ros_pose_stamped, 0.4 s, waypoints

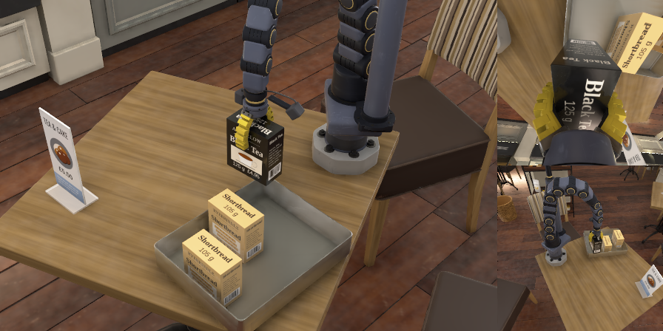R 219 196 950, 1 0 -100, 62 79 0, 55. Camera 194 1267 1776, 3 -76 -65, -100 -4 1
pose: {position: {x: 0.2191, y: 0.1957, z: 0.9504}, orientation: {x: 0.327, y: 0.945, z: 0.002, w: 0.003}}
gripper: {position: 0.0548}

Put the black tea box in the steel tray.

pose: {position: {x: 0.1742, y: 0.2358, z: 0.9025}, orientation: {x: 0.373, y: 0.928, z: 0.003, w: 0.000}}
gripper: {position: 0.0454}
